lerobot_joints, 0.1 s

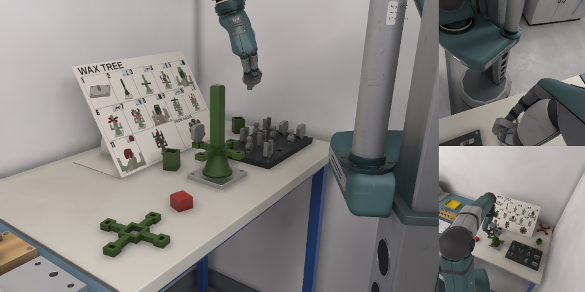R joints -74 15 96 86 -108, 207 372 1068, 54 -21 -82, -84 -17 -51, 2, tips 15 34 124, 16 57 125, 7 44 66. Torso joints 580. Base. Camera -727 365 1220, 94 8 -34, 9 -100 1
{"j1.pos": -73.7, "j2.pos": 14.9, "j3.pos": 95.7, "j4.pos": 85.7, "j5.pos": -107.7, "grip.pos": 2, "thumb_x.pos": 15.0, "thumb_y.pos": 33.6, "thumb_z.pos": 123.7, "index_x.pos": 16.1, "index_y.pos": 57.4, "index_z.pos": 124.7, "middle_x.pos": 6.7, "middle_y.pos": 44.2, "middle_z.pos": 66.4, "t1.pos": 580.4, "forward.pos": 0.0, "left.pos": 0.0, "turn_left.pos": 0.0}

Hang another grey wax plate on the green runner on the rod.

{"j1.pos": -75.8, "j2.pos": 17.0, "j3.pos": 95.4, "j4.pos": 89.1, "j5.pos": -128.3, "grip.pos": 0, "thumb_x.pos": 15.3, "thumb_y.pos": 37.3, "thumb_z.pos": 122.5, "index_x.pos": 16.7, "index_y.pos": 53.9, "index_z.pos": 123.6, "middle_x.pos": 6.6, "middle_y.pos": 44.2, "middle_z.pos": 67.1, "t1.pos": 580.3, "forward.pos": 0.0, "left.pos": 0.0, "turn_left.pos": 0.0}
